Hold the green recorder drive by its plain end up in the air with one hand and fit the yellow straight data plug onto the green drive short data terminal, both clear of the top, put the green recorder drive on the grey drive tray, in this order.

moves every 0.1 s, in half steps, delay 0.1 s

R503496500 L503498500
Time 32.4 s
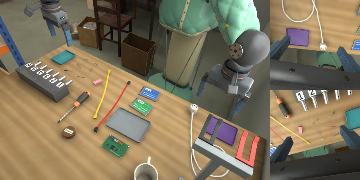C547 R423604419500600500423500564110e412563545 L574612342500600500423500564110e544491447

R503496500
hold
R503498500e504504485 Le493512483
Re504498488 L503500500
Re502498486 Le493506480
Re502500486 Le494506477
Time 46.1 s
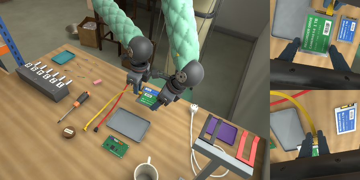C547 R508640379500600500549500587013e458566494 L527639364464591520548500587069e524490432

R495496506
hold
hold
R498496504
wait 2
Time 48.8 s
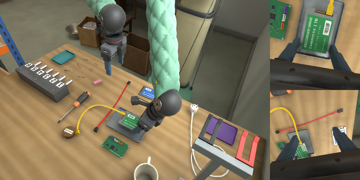C547 R484619393500600501549499587080e438555510 L510654346463591519547500588069e526513426

hold
R501498502
hold
R503498500 L503496500
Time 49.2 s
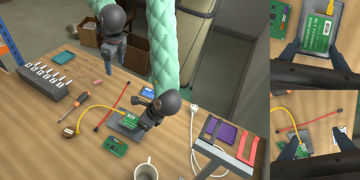C547 R484619393500600501549499587080e438555510 L510654346463591519547500588069e526513426

L504496499
R503498500
hold
hold
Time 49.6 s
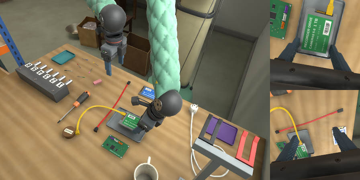C547 R484620393500600501549499587080e438556510 L510654346463591519547500588069e526513426

hold
hold
L501510504
L500524507500502500500
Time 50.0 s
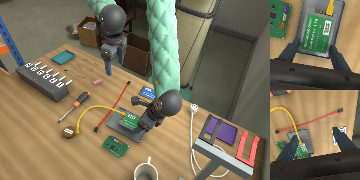C547 R484620393500600501549499587080e438556510 L510655346463591519547500588069e526513426

L501532509
L502532506
L501524504
L501514502
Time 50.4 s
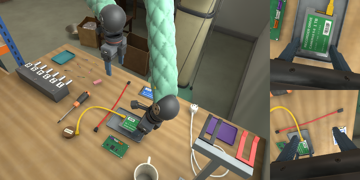C547 R484620393500600501549499587080e438556510 L510662347464591520548500588069e527518425

hold
L502500503
hold
hold
hold
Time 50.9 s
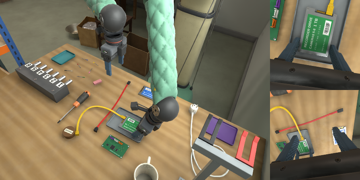C547 R484620393500600501549499587080e438556510 L510663347464591520548500588069e528520425

hold
L503498500500502500511
hold
L501498502500500500500
hold
L501488502
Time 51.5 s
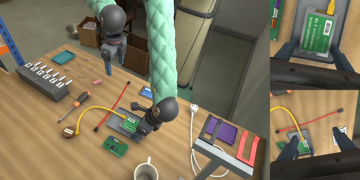C547 R484620393500600501549499587080e438556510 L510663347464591520549500587080e528520425

L502474503
L503452505
L506432508
L505416511500500500520
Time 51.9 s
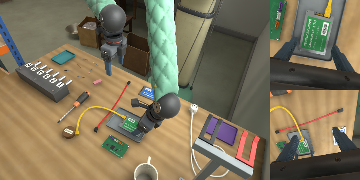C547 R484620393500600501549499587080e438556510 L511657347464591520548500588080e526516426

L507412514
L507422514
L508444511
L505468507
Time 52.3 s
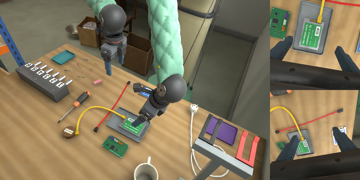C547 R484619393500600501549499587080e438556510 L512640350464591519548501588100e523503431

L502486503
hold
hold
hold
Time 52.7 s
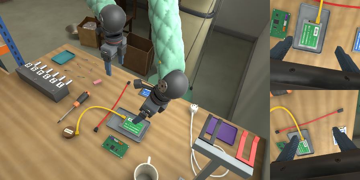C547 R484620393500600501549499587080e438556510 L512638350464591520548500588100e522500433

hold
hold
hold
hold
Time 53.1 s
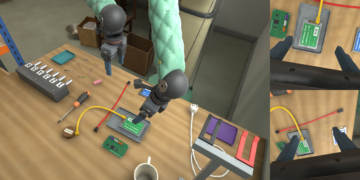C547 R484619393500600501549499587080e438556510 L512638350464591520548500588100e522500433

hold
hold
hold
hold
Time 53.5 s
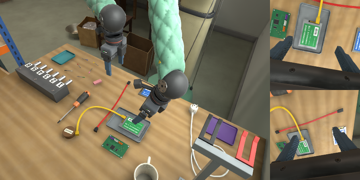C547 R484620393500600501549499587080e438556510 L512638350464591520548500587100e522500433

done
